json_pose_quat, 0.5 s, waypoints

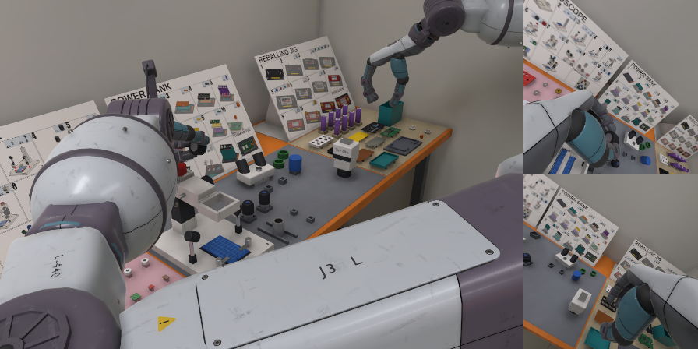R 653 -421 224, 0 0 -100, 100 1 0, 41, tips 22 27 153, 30 89 155, 6 89 154. L 781 126 243, 4 -92 -38, -84 -23 48, 23, tips 22 -35 153, 30 -78 154, 5 -80 154. Base. Camera 129 645 608, 59 -66 -47, -75 -66 -2
{"right": {"position": [0.653, -0.421, 0.224], "rotation": [0.003, -0.705, -0.709, 0.000], "gripper": 0.041, "thumb": [0.022, 0.027, 0.153], "index": [0.030, 0.089, 0.155], "middle": [0.006, 0.089, 0.154]}, "left": {"position": [0.781, 0.126, 0.243], "rotation": [0.479, 0.734, -0.392, 0.281], "gripper": 0.023, "thumb": [0.022, -0.035, 0.153], "index": [0.030, -0.078, 0.154], "middle": [0.005, -0.080, 0.154]}, "base": [0.000, 0.000, 0.000]}

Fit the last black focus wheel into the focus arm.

{"right": {"position": [0.654, -0.421, 0.224], "rotation": [0.004, -0.706, -0.708, 0.000], "index": [0.029, 0.089, 0.155]}, "left": {"position": [0.786, 0.203, 0.212], "rotation": [0.596, 0.621, -0.363, 0.357], "gripper": 0.009, "thumb": [0.024, -0.059, 0.146], "index": [0.029, -0.063, 0.150], "middle": [0.006, -0.072, 0.151]}}
